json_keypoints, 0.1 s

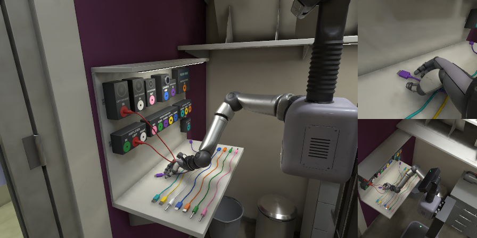R 581 -65 10, 61 46 -65, 60 -80 0, 16, tips 13 18 104, 13 58 105, 6 37 62, -8 34 55. Base. Camera 143 675 534, 42 -86 -30, -90 -43 -4
{"arm": {"points": [508.3, -120.6, 87.7, 570.4, -50.8, 10.1, 592.4, -79.9, 10.2], "thumb": [13.4, 18.2, 103.8], "index": [12.7, 57.6, 104.5], "middle": [5.6, 36.8, 62.0], "ring": [-8.1, 33.5, 55.1]}, "base": [0.0, 0.0, 0.000]}

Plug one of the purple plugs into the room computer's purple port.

{"arm": {"points": [506.3, -122.8, 88.2, 566.4, -50.5, 10.5, 592.2, -84.8, 10.5], "thumb": [11.8, 13.5, 103.5], "index": [12.1, 61.0, 105.0], "middle": [5.5, 37.1, 62.0], "ring": [-8.1, 33.6, 55.0]}}
